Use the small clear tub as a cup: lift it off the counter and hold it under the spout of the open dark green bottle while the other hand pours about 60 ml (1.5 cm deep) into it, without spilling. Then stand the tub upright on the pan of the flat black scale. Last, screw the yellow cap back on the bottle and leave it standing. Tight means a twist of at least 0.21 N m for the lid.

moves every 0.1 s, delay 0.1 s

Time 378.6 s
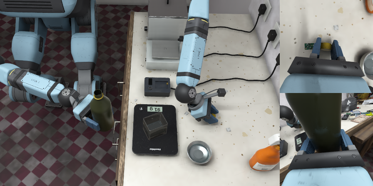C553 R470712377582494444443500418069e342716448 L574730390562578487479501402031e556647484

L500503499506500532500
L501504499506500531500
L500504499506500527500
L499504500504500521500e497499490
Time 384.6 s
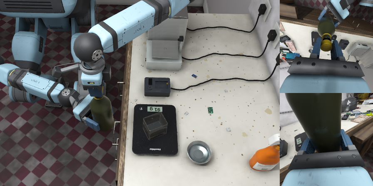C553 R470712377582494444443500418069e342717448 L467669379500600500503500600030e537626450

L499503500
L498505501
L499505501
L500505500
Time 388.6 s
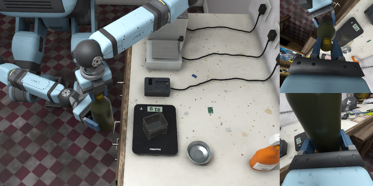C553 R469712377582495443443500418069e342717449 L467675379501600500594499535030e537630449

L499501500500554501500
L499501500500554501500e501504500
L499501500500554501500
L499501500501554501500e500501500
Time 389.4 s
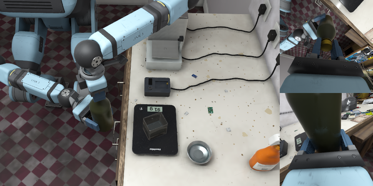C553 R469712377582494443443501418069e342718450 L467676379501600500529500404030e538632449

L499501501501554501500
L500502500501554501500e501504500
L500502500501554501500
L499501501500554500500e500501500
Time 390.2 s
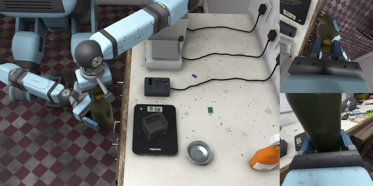C553 R469712377582494443443499418069e343718450 L467676379500600500404500471030e538634449

L499501501501518500500
L499501501501511501500
hold
hold
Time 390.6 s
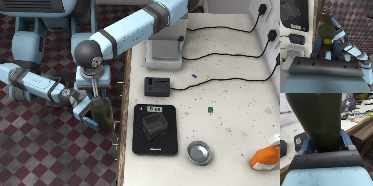C553 R469712377582494443442499418069e343718450 L467676379501600500400501498030e538634449

hold
R501500500501499500524
hold
hold
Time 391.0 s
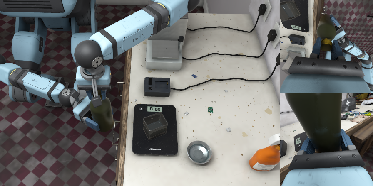C553 R469712377582494442442499418073e343718450 L467676379501600500400501499030e538634449

hold
R495500503
R487498509
R478496515
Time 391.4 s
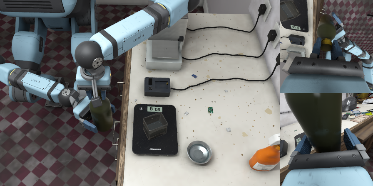C553 R469712378582494443443500418093e341717449 L466676379500600501400500500030e538634449

R470494520
R470488521 L504498495500498500500
R475480519 L511496485500495500500
R482478515 L520495474500490500500
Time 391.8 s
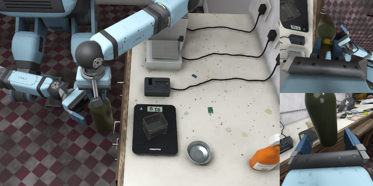C553 R457709386582495443443500418093e324716443 L467676378500600501400500499030e538634449

R489482509 L528493465500486500500
R495489504 L534492459500484500500e492496491
R498495502 L539493458500484500500e491496490
L542496460499483499500e491498490
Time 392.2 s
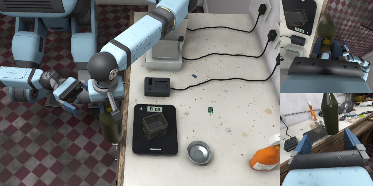C553 R452702390582495443443500418093e316711438 L478673364499600501402499479030e535633446

L546499463499482499500e492499492
L548502467500482500500e491500490
L551506470500482500500e491502490
L554510474500482499500e491503491
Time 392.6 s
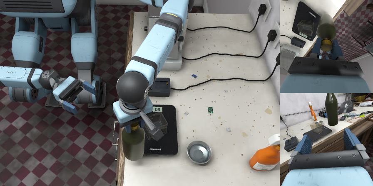C553 R452701390582495443443500418093e316711438 L498673348499600501411499454030e531633442

L557512478499482499500
L552514482499484500500
L542516486500487500500
L528520491500492499500
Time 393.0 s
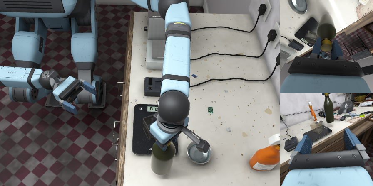C553 R452701390582495443443500418093e316711438 L524679337498600501427499431030e526637436

L513524496500496499500
L505522499
R500500500 L501516500
L499508500
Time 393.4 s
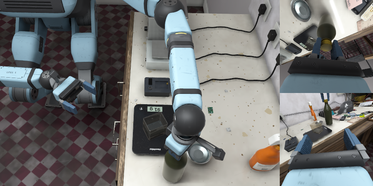C553 R452701390582495443443500418093e316711438 L529688335499600501432500427030e525640435

hold
L500503500
hold
hold
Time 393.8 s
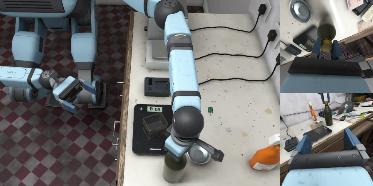C553 R452701390582494443443500418093e316711438 L529689335499600501432500427030e525641435

L500500500
hold
hold
hold
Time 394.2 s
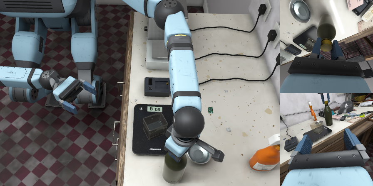C553 R452701390582495443443500418093e316711438 L529689335499600501431500427030e525641435

L500501500500500500521
hold
hold
hold
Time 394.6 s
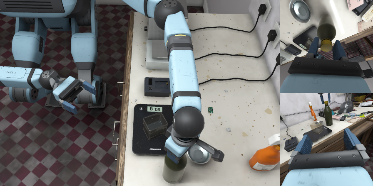C553 R452701390582495443443500418093e316711438 L529689335499600501431500427052e525641435

L500496500500500500508
L500488500
L499479500
L499468501
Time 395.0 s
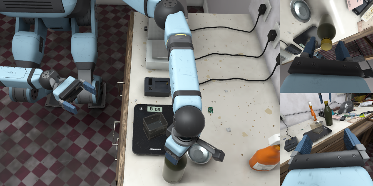C553 R452701390582495443443500418093e316711438 L529686335499600501431500427059e525639435

L500461501
L500461501
L500467501e497483499
L500477501
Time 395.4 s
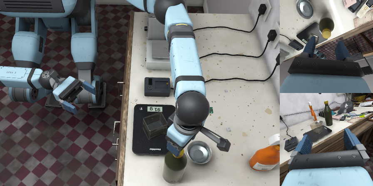C553 R452701390582494443443500418093e316711438 L529672336499600501431500427059e524635435

L500486501
L500494500
hold
hold
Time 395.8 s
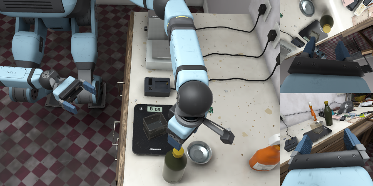C553 R452701390582495443443500418093e316711438 L529665336499600501431500427059e523631435

hold
hold
hold
hold
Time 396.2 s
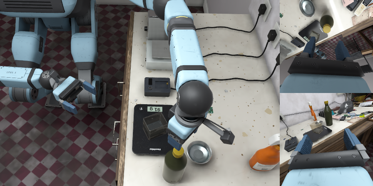C553 R452701390582495443443500418093e316711438 L529665336499600501431500427059e523631434

hold
hold
hold
hold
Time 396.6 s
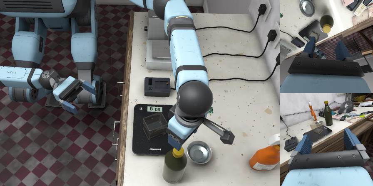C553 R452701390582495443443500418093e316711438 L529665336499600501431500427059e523631434

hold
hold
hold
hold
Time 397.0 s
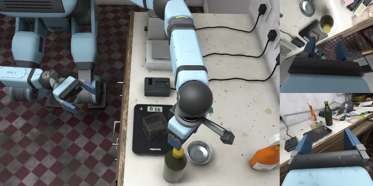C553 R452701390582495443443500418093e316711438 L529665336499600501431500427059e523631435

hold
hold
hold
hold
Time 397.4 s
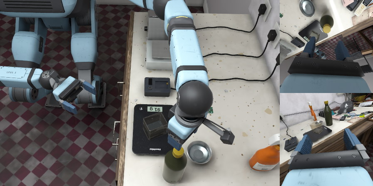C553 R452701390582495443443500418093e316711438 L529665336499600501431500427059e523631435

done
